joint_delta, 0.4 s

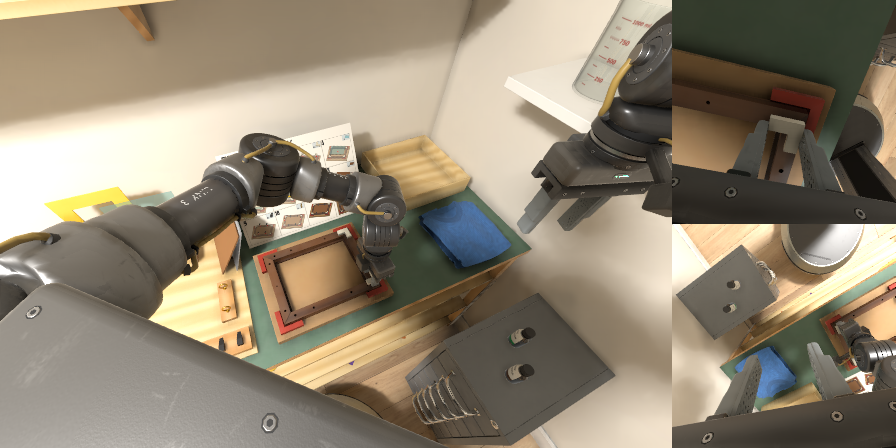R joints 132 24 -114 117 -68 32 157, 450 -171 462, 0 0 -100, -42 91 0, 50. L joints 73 6 -105 77 -70 -13 -65, 495 58 74, 0 0 -100, -72 -69 0, 34. Torso joints 839. Base. Head 20 52. Camera 121 25 768, 58 21 -79, 34 -94 0

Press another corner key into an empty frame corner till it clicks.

L497500500499501498503466 B500500500 E500500
